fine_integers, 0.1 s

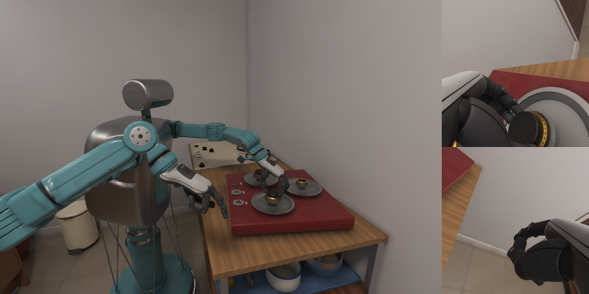R 403 -440 233, 0 0 -100, 99 -17 0, 0, tips 32 78 95, 29 110 121, 5 40 64. L 637 -124 119, 0 0 -100, -91 41 0, 41, tips 15 -18 124, 21 -75 125, 4 -74 125. Base. Camera 500 -856 529, -8 95 -29, 100 7 -5
40273,-44020,23289,23959,20278,23,0,3240,7782,9478,2936,11044,12084,531,3990,6399,63677,-12361,11872,17054,-26348,-16,4129,1503,-1795,12428,2096,-7489,12544,433,-7360,12500,0,0,0

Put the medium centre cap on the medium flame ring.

40265,-44016,23293,23958,20278,25,0,3231,7777,9475,2929,11030,12089,528,3992,6389,63555,-12363,11672,17055,-26346,-20,3930,1505,-1787,12429,2099,-7490,12544,432,-7363,12500,7,-13,-2
